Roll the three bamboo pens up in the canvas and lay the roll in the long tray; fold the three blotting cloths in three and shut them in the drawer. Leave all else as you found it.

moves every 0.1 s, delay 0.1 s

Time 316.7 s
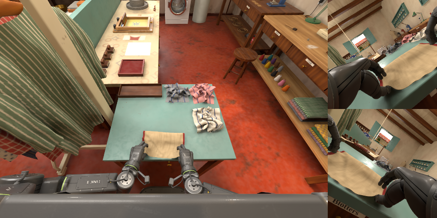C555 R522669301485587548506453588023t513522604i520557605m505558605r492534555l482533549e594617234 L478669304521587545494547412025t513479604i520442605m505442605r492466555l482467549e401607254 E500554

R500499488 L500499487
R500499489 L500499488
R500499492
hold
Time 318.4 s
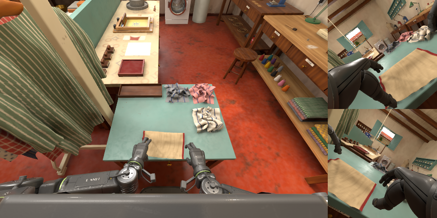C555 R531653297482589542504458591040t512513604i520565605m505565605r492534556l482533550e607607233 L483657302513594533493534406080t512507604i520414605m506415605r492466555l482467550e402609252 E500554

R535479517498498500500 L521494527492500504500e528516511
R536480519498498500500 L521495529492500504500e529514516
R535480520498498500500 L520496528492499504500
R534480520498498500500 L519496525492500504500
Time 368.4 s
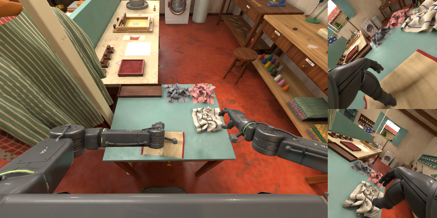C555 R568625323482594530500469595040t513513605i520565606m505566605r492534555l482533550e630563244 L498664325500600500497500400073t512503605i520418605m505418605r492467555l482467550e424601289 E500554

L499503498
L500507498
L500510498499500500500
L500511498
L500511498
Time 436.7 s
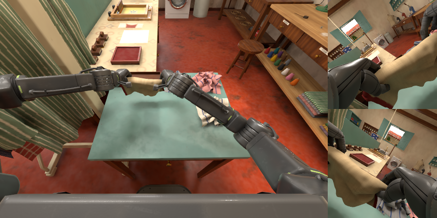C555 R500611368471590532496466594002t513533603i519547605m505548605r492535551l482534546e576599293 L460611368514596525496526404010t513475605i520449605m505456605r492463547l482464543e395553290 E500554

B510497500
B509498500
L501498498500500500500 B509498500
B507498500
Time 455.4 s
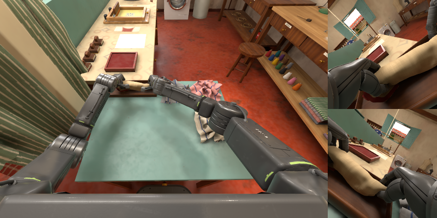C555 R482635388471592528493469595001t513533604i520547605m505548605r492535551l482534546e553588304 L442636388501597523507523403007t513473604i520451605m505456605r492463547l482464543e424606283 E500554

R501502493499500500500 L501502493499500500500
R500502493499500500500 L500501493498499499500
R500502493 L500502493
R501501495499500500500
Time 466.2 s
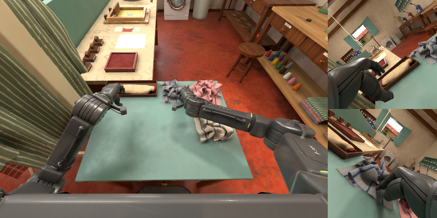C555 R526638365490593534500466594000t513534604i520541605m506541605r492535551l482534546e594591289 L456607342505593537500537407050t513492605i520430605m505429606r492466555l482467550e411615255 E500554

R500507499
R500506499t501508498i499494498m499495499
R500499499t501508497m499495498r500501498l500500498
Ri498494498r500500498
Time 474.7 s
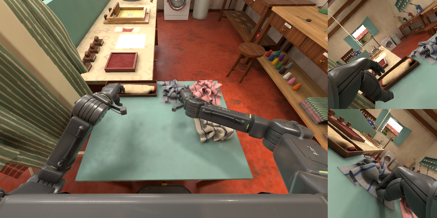C555 R526639366490593534500466594000t513536604i520540605m506539605r491536547l482535543e594592289 L456607342505593537500537407050t513492605i520430605m505429606r492466555l482467550e411615255 E500554

hold
R500501498
R498501495
R496501491
R494502486499500500500
R493503482
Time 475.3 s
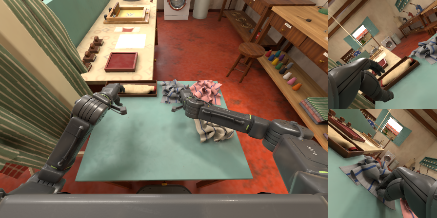C555 R525640365490593534500465594000t513536603i520540605m506540605r491536547l482535543e594592289 L456607342505593537500537407050t513492605i520430605m505429606r492466555l482467550e411615255 E500554

R492504481
R491505480499500500500
R491505480
R491506480498500500500
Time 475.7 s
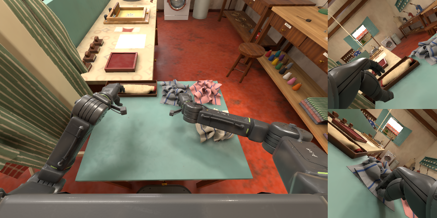C555 R523640359490594534500466594000t513536603i520540605m506540605r491536547l482535543e594594287 L456607342505593537500537407050t513492605i520430605m505429606r492466555l482467550e411615255 E500554

R491506480
R492507479
R492507479498500500500
R492507479
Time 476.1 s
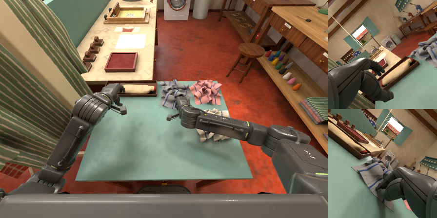C555 R520640353490594533500467594000t513537603i520540605m506541605r491536547l482535543e594596286 L456607342505593537500537407050t513492605i520430605m505429606r492466555l482467550e411615256 E500554

R491507479
R491507479498500501500
R492507479
R492507478498500500500
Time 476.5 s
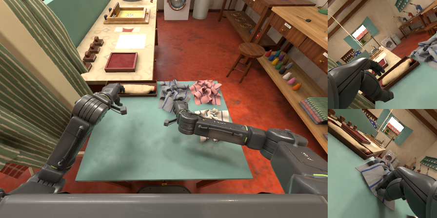C555 R517640346490594532500467595000t513537603i520540605m506541605r491536547l482535543e593598285 L456607342505593537500537407050t513492605i520430605m505429606r492466555l482467550e411615256 E500554

R492507478498500500500
R492507478497500500500
R492507479
R492507479
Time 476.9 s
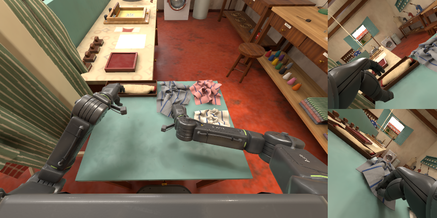C555 R515640341490594532500468595000t513537603i520540605m506541605r491536547l482535543e592600283 L456607342505593537500537407050t513492605i520430605m505429606r492466555l482467550e411615256 E500554

R493507482
R494507486
R497507491498500500500
hold
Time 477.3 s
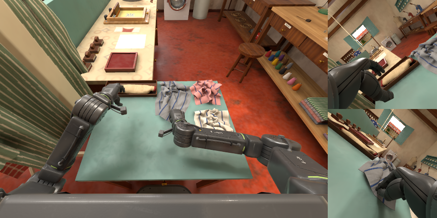C555 R512640335490595531500469595000t513537603i520540605m506541605r491536547l482535543e591603282 L456607342505593537500537407050t513492605i520430605m505429606r492466555l482467550e411615256 E500554

hold
hold
hold
R500505495
R500504491
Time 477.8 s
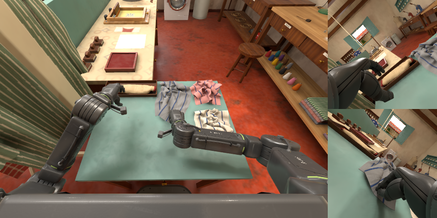C555 R512640333490595530500470595000t513537603i520540605m506541605r491536547l482535543e591603282 L456607342505593537500537407050t513492605i520430605m505429606r492466555l482467550e411615256 E500554

R501504487
R501504484
R501505483
R500505482
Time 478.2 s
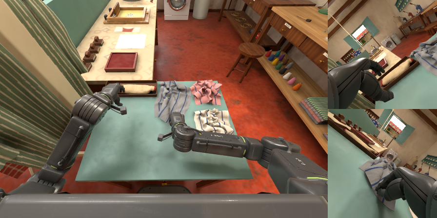C555 R512640329490595529500470596000t513537603i520540605m506540604r491536547l482535543e591603280 L456607342505593537500537407050t513492605i520430605m505429606r492466555l482467550e411615255 E500554

R500505482
R500506481
R501506481
R501506482
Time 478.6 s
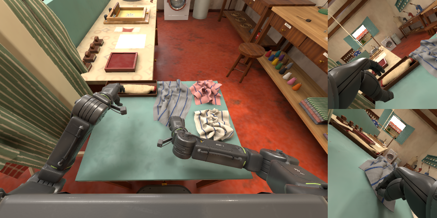C555 R511640324490595529500470596000t513537603i520540605m506540604r491536547l482535543e590610272 L456607342505593537500537407050t513492605i520430605m505429606r492466555l482467550e411615256 E500554

R500506482
R500506482
R500506481
R501506481499500500500
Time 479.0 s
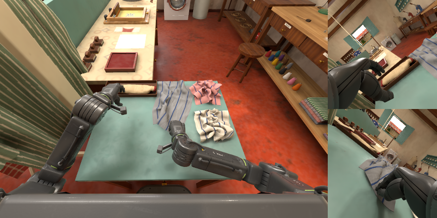C555 R511640318490595529500470596000t513537603i520540605m506540604r491536547l482535543e589615263 L456607342505593537500537407050t513492605i520430605m505429606r492466555l482467550e411615256 E500554

R500507481
R500507481
R500506481
R500506481
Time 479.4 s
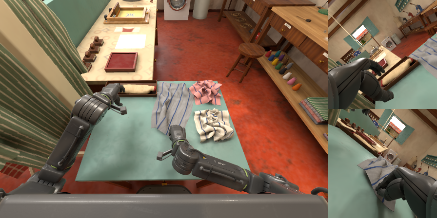C555 R511640313489595529500471596000t513537603i520540605m506541604r491536547l482535543e588618256 L456607342505593537500537407050t513492605i520430605m505429606r492466555l482467550e411615256 E500554

R500507481
R501506481
R501506481
R501507481
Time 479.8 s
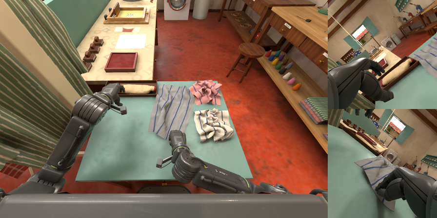C555 R511640307489595529500471596000t513537603i520540605m506541604r491536547l482535543e587620249 L456607342505593537500537407050t513492605i520430605m505429606r492466555l482467550e411615256 E500554

R500507482
R500506481
R500506481
R500506481
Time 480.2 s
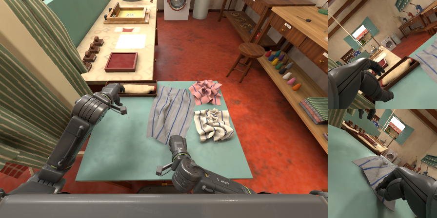C555 R511640301489595529500471596000t513537603i520540605m506541604r491536547l482535543e587621243 L456607342505593537500537407050t513492605i520430605m505429606r492466555l482467550e411615256 E500554

R500506481
R500506481
R500506483
R500506486
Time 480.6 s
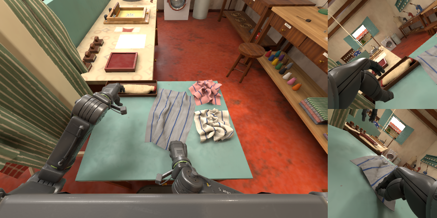C555 R511640296489595529500471596000t513537603i520540605m506541604r491536547l482535543e587621237 L456607342505593537500537407050t513492605i520430605m505429606r492466555l482467550e411615256 E500554

R500506490
hold
hold
hold
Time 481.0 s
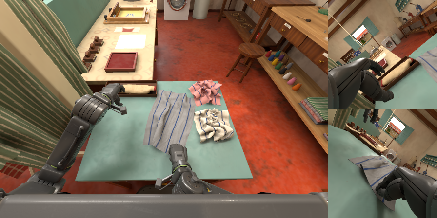C555 R511640293490595529500471596000t513537603i520540605m506541604r491536547l482535543e586621234 L456607342505593537500537407050t513492605i520430605m505429606r492466555l482467550e411615256 E500554

R501506498e500500493
hold
R500506494498500500500
R500506489e499499488
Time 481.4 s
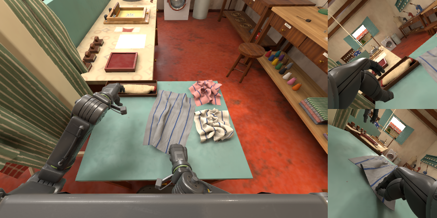C555 R511640293490595529500471596000t513537603i520540605m506541604r491536547l482535543e586621233 L456607342505593537500537407050t513492605i520430605m505429606r492466555l482467550e411615256 E500554

R499505485497500500500e498499484
R499505484497500500500e497499481
R499505484497500500500e497499481
R499505484497500500500e497499480
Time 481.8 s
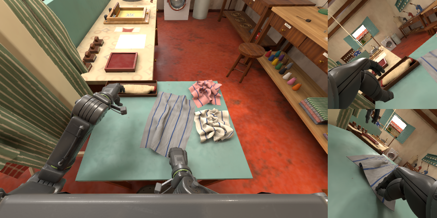C555 R510640288489596527500473596000t513537603i520540605m506541604r491536547l482535543e585621229 L456608342505593537500537407050t513492605i520430605m505429606r492466555l482467550e411615256 E500554

R499505483497500500500e497498480
R499504484497500500500e496498480
R499504487e497498485
Re499498491
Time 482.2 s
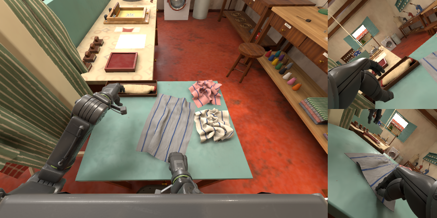C555 R510640283489596524500476597000t513537603i520540605m506541604r491536547l482535543e584621222 L456607342505593537500537407050t513492605i520430605m505429606r492466555l482467550e411615256 E500554

hold
hold
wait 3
R500501498 L500496499
R500495499e501490499 L500490499e500491501
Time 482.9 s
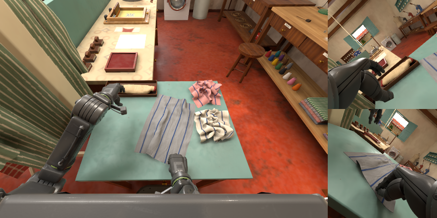C555 R510640282489597524500476597000t513537603i520540605m506540604r491536547l482535543e583620220 L456608342505593537500537407050t513492605i520430605m505429606r492466555l482467550e411615256 E500554

R500485499e501481499 L500480499e500482501
R501474499e501474500 L501472499e500474501
R501468499e500473500 L501468499e500472503
R501470499e500473500 L501470499e500473502
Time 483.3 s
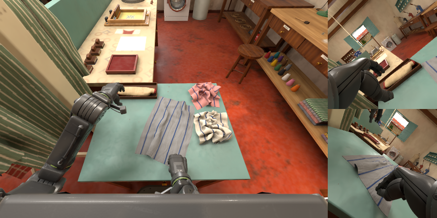C555 R510640282489597523500477597000t513537603i520540605m506539605r491536547l482535543e583622220 L456606342505593537500537407050t513492605i520430605m505429606r492466555l482467550e411616256 E500554

R500472500i498496498m499498498e500474500 L500471499e500473501
R500474499i498498499e500474500 L500473499e500474500
R500474499e500474500 L500474499e500474500
R500474499t501504499i499499499m500499499e501474500 L501475499e500474499
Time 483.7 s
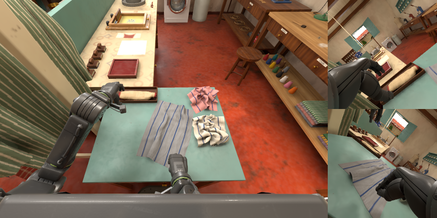C555 R510639282490597523500477597000t512537603i519540605m505540604r491536547l482535543e583622220 L456605342505593537500537407050t513492605i520430605m505429606r492466555l482467550e411615257 E500554

R501476499t500501500i501500500m500500501r500500501l501500501e501473500 L501476499e500474498
R501481499m500500501r500499502l501499502e503473500 L501481499e500476495
Rm499500500r500499503l501499503e502482500 L500489499
Ri500501500m500500499
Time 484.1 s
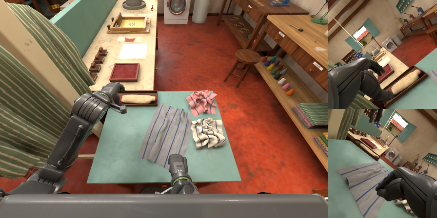C555 R510640282489597523500477597000t512536604i520540605m505541605r491535548l482534544e583621220 L456607342505593537500537407050t513492605i520430605m505429606r492466555l482467550e411615256 E500554

Rt500501499m500500499r500500502
R500499500
hold
hold
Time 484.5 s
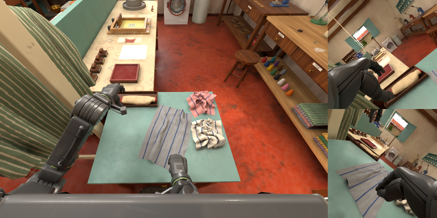C555 R510641282490597523500477597000t512536603i520540605m505541605r492535551l482534546e583620220 L456608342505593537500537407050t513492605i520430605m505429606r492466555l482467550e411615256 E500554

Ri501501500
B493500500
B482500500
B468500500
B457500499
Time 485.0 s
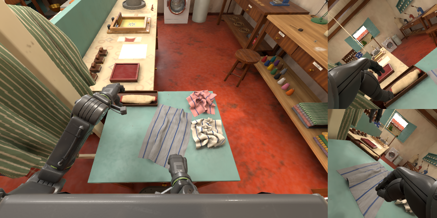C555 R510641281490597523500477597000t512536603i520540605m505541605r492535551l482534546e583620217 L456608341505593537500537407050t513492605i520430605m505429606r492466555l482467550e411614253 E500554

Rt499501499 B447500499
B439500499
B434500500
B433500500
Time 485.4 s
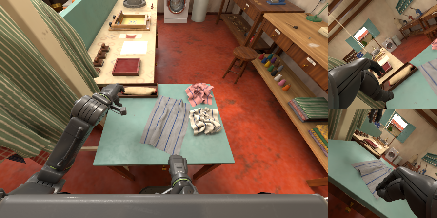C555 R510641281489597523500476597000t512535603i520540605m505541605r492535551l482534546e583620219 L456607341505593537500537407050t513492605i520430605m505429606r492466555l482467550e411615255 E500554

B434500499
B438500499
B444500499
B453500500
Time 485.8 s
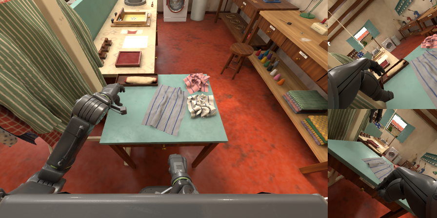C555 R510641282489597523500476597000t512535603i520540605m505541605r492535551l482534546e583620221 L456607342505593537500537407050t513492605i520430605m505429606r492466555l482467550e411615256 E500554

B464500500
B477500500
hold
hold
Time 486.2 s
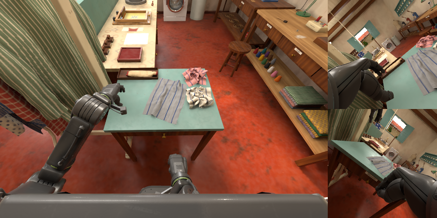C554 R510641283489597524500476597000t512535603i520540605m505541605r492535551l482534546e583620222 L456607343505593538500538407050t513492605i520430605m505429606r492466555l482467550e411615257 E500554

hold
R500502501 L500502501 B499500500
R500506497e500506500 L500505497e500507500
R500513496e500514500 L500512496e500515500
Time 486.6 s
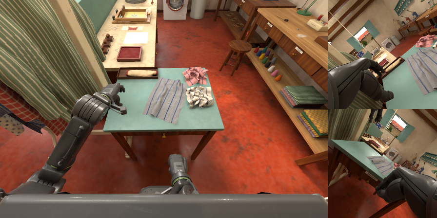C555 R510641282489597523500477597000t512535603i520540605m505541605r492535551l482534546e583620219 L456608342505593537500537407050t513492605i520430605m505429606r492466555l482467550e411615254 E500554

R501522497e500522500 L501521497e500522500
R501529501i501502500m500501500e501525500 L501530501e500526498
R501531501t500501499e501526500 L501531501e500527497
R500530500e501526500 L500530500e500527497
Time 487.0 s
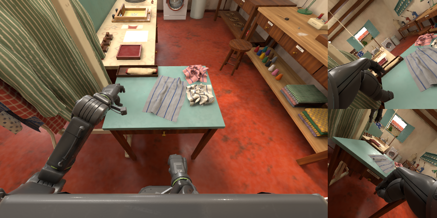C555 R510642282490597523500476597000t512535603i520540605m505541604r492535551l482534546e584620220 L456608342505593537500537407050t513492605i520430605m505429606r492466555l482467550e411615255 E500554

R500527499e500526500 L500526498e500526499
R500525499e500526500 L500525498e500526500
R500524499t500501500e500526500 L500524499e500526501
R500525499e500526500 L500525500e500526500
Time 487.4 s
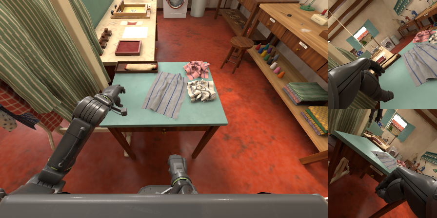C555 R510643282489597523500476597000t512535602i521539605m504541604r492535551l482534546e584620220 L456609342505593537500537407050t513492605i520430605m505429606r492466555l482467550e411615254 E500554

R500524499e500526500 L500524500e500526501
R501525499m500500501e500526500 L501525499e500526500
R501525499e500526500 L501525499e500526500
R501523499m500499500e500526500 L501523499e500525502
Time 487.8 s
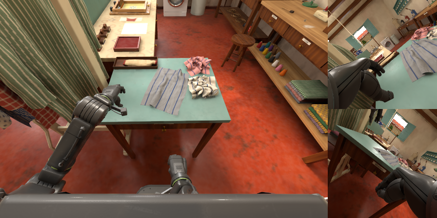C555 R510643282489597523500477597000t512535602i521540605m504542605r492535551l482534546e584620220 L456609342505593537500537407050t513492605i520430605m505429606r492466555l482467550e411615255 E500554

R500517499e498525500 L500517499e500523504
R500509500
hold
hold
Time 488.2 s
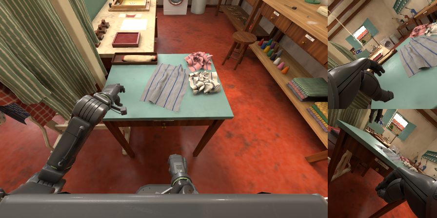C555 R510641282490597523500477597000t512535603i521540605m504541605r492535551l482534546e583620220 L456608342505593537500537407050t513492605i520430605m505429606r492466555l482467550e411615255 E500554

hold
hold
R500502502503499499500t500501500
R499504505507498498500t500494501i501508502m500506501r500500501l500500501e501499496
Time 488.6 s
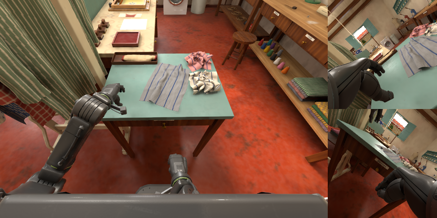C555 R510641282490597523500476597000t512535603i521540605m504541605r492535551l482534546e583620220 L456607342505593537500537407050t513492605i520430605m505429606r492466555l482467550e411615256 E500554

R498506510512496497500t500483502i503519503m501517502r500499503e501498492
R498508514515495496500t500476501i502526501m500526501l500500501e500498488
R498509516517494496500t500480501i501524500r500499504l500500501e500498490
R498510516517494496500t500488500i499516499m500512499r500500502l500500501e502499496
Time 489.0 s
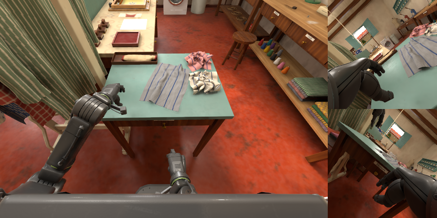C555 R509643286491594534495466594021t512521604i522554608m505556607r492534553l482534547e583620218 L456607342505593537500537407050t513492605i520430605m505429606r492466555l482467550e411615256 E500554

R498510516518494496500t500496500i498507498r500500502l500500501
R497510516518494496500l500500501
R497510517518493496500l500500501
R497510517517493495500l500500501
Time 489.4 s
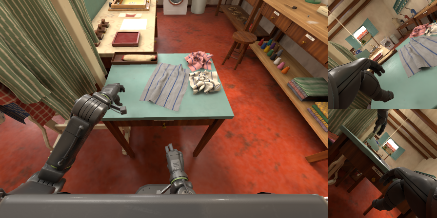C555 R508646293493584554485445582045t512510604i521568606m505568606r492534555l482534548e584619218 L456607342505593537500537407050t513492605i520430605m505429606r492466555l482467550e411615256 E500554

R498510517517494495500t501501500i499499500
R498510517517494496500
R498510517518494496500
R498510517518494496500
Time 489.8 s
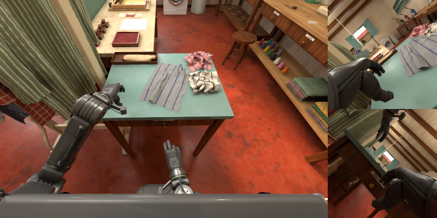C555 R507649300493571570476431568044t513511604i520567605m505568606r492534556l482534549e585620223 L456607342505593537500537407050t513492605i520430605m505429606r492466555l482467550e411615256 E500554

R498510517518494496500
R498510518517494496500
R498510518517494495500
R498510518517494495500
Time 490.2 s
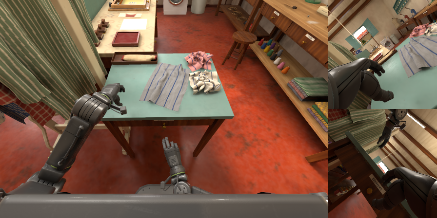C555 R506652306491555583468419550044t513511604i520567605m505568606r492534556l482534549e585622231 L456607342505593537500537407050t513492605i520430605m505429606r492466555l482467550e411615256 E500554

R498510517517494495500
R499510517517494496500
R499510518517493496500
R499510518517493496500
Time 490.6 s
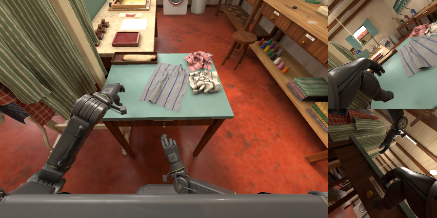C555 R506655313487537592461413530044t513511604i520567605m505568606r492534556l482534549e582623239 L456607342505593537500537407050t513492605i520430605m505429606r492466555l482467550e411615256 E500554

R498509516515495496500
R499507512511496497500
R499505507506498498500
R500502503503499499500
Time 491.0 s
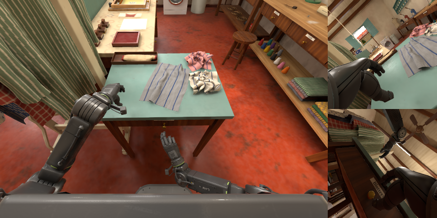C555 R505658318482522596456411512044t513511604i520567605m505568606r492534556l482534549e578623248 L456607342505593537500537407050t513492605i520430605m505429606r492466555l482467550e411615255 E500554

hold
hold
hold
R499501508t500501500i500499500m500499500l501499501
R498503517
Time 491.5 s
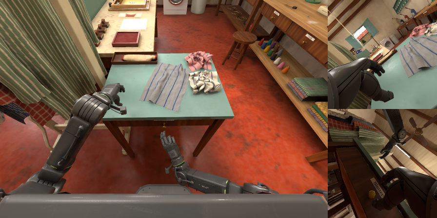C555 R505658319482521596455411511044t513511604i520567605m505568606r492534556l482534549e577623249 L456607342505593537500537407050t513492605i520430605m505429606r492466555l482467550e411615255 E500554

R497504524
R497504523
R498502516499500500500
hold
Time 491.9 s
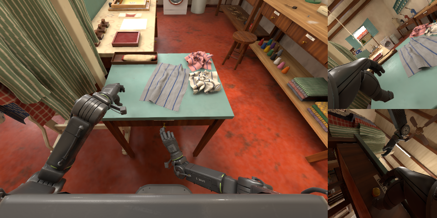C555 R504660327482520596455411511042t513512604i519566605m505567606r492534556l482533550e574624254 L456607342505593537500537407050t513492605i520430605m505429606r492466555l482467550e411615255 E500554

hold
hold
R501500500m500499500
R501500502t500505500i500498500m500497499r500500499
R501500504t500501500i500499500m500499500r500500499
